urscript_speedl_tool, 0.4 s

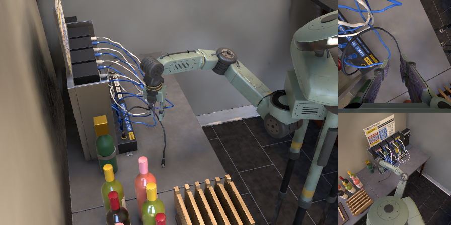R -77 958 1199, 3 100 9, 95 0 -32, 27. Base. Camera 1924, -2 62 78, 100 3 0

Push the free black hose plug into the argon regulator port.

speedl(in_tool([-0.084, -0.080, 0.029, -0.03, -0.29, 0.38]), a=5)
rq_move(198)
set_base([0.000, 0.000, 0.000])
